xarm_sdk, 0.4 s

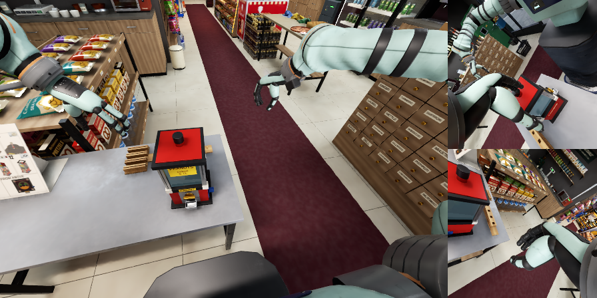R 508 -233 383, 0 0 -100, 87 49 0, 22, tips 13 22 104, 18 57 105, 4 57 105. L 439 189 416, 9 4 -99, 28 96 6, 75, tips 13 5 105, 18 -83 106, 3 -83 106. Base. Head -12 45. Camera 106 -17 673, 64 -15 -75, -21 -98 1
right.set_servo_cartesian([507.6, -232.6, 383.1, -179.8, -0.2, 119.5])
right.set_gripper_position(237)
right.move_thumb(13.0, 21.6, 104.2)
right.move_index(18.0, 56.8, 104.9)
right.move_middle(3.9, 56.5, 105.1)
left.set_servo_cartesian([438.8, 189.2, 416.5, 176.3, 4.5, 163.7])
left.set_gripper_position(793)
left.move_thumb(13.0, 4.9, 104.8)
left.move_index(18.0, -83.1, 105.7)
left.move_middle(2.9, -82.6, 105.7)
base.move(0.0, 0.0, 0.0)
head.move(-11.9, 45.1)

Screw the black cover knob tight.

right.set_servo_cartesian([507.5, -232.3, 383.3, -179.7, -0.1, 119.5])
right.set_gripper_position(238)
right.move_thumb(13.0, 21.7, 104.2)
right.move_middle(3.9, 57.4, 105.1)
left.set_servo_cartesian([430.1, 224.2, 428.9, 179.7, 1.2, 187.5])
left.move_thumb(13.1, 4.9, 104.9)
left.move_middle(2.9, -82.8, 105.7)
base.move(0.0, 0.1, 0.0)
head.move(-11.8, 45.1)
